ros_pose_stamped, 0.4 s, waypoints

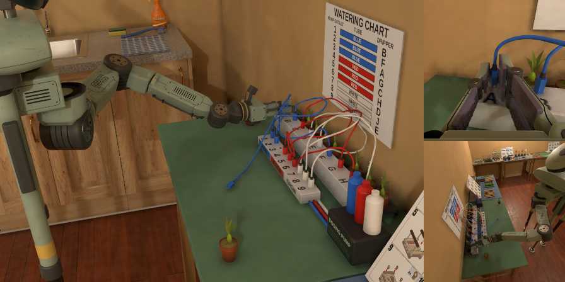R 955 110 92, 100 -5 -5, -5 -100 0, 13. Base. Camera 134 -1215 720, 34 83 -44, 91 -41 -6
pose: {position: {x: 0.9546, y: 0.1099, z: 0.0916}, orientation: {x: 0.726, y: -0.017, z: 0.687, w: 0.017}}
gripper: {position: 0.0130}
base: {forward: 0.0000, left: 0.0000, turn_left: 0.000}

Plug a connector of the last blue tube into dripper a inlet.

pose: {position: {x: 0.9551, y: 0.1096, z: 0.0734}, orientation: {x: 0.727, y: -0.017, z: 0.686, w: 0.017}}
gripper: {position: 0.0001}
